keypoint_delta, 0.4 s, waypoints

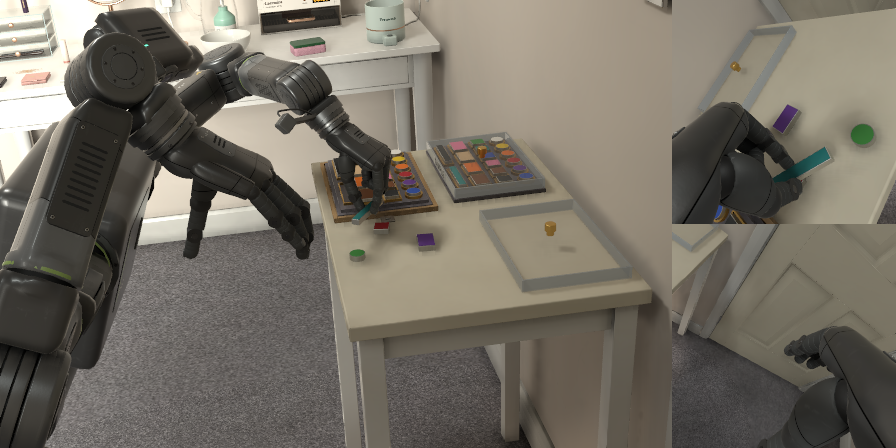R -130 421 836, 0 100 0, 100 0 2, 96, tips 15 -12 123, 21 106 124, 4 106 125, -13 107 122, -28 104 102. L 2 627 1351, 2 100 -2, -89 3 46, 3, tips 15 -33 125, 16 -57 126, 6 -45 63, -10 -42 56, -22 -42 51. Base. Camera 684, -4 44 90, 100 8 0

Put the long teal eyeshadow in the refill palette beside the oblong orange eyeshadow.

R500500500500500501500499501 L475494586502499494498500512t501490497i501510497m500500500r500501500l500500500 B500500500
